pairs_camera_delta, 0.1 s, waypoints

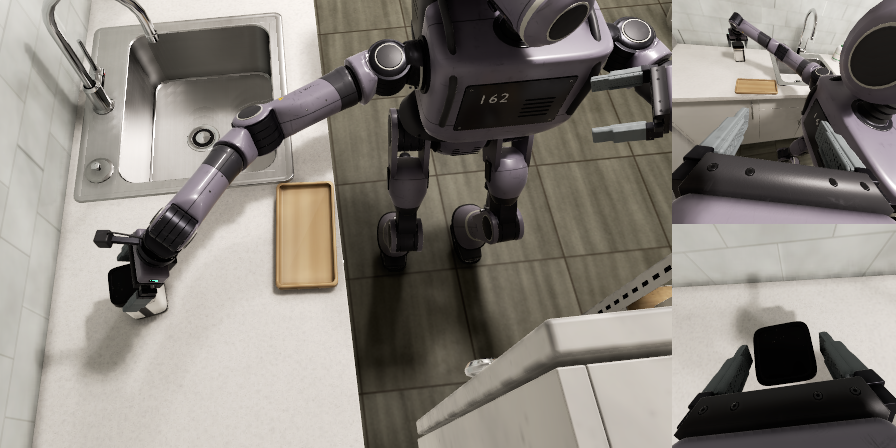R -392 109 1006, -60 49 63, -27 -87 42, 94. L 429 -188 863, -87 5 49, 19 -89 42, 94. Camera 1063, -2 -43 -90

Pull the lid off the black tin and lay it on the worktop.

R: position x=-2 y=+2 z=+2 rotation rx=-0.1 ry=-0.1 rz=-0.1 grip=-40 | L: position x=+0 y=+0 z=+0
